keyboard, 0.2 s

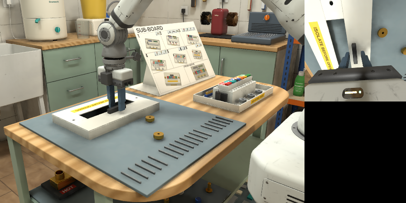R -115 316 854, 0 100 0, 75 -1 -66, 35. Base. Camera 373, 0 34 94, 100 1 0

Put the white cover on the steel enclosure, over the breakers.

> f4 x6
